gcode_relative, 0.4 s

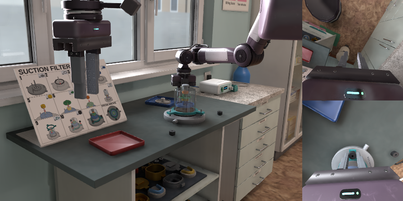R 477 -440 69, 0 0 -100, -89 -45 0, 24. L 401 496 317, 0 0 -100, 0 100 0, 30. Base. Camera 97 959 438, 35 -90 -25, -93 -36 1

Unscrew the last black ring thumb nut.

T1 G91 G1 X0.4 Y0.0 Z0.1 A-0.1 B0.1 C11.9 S12.1
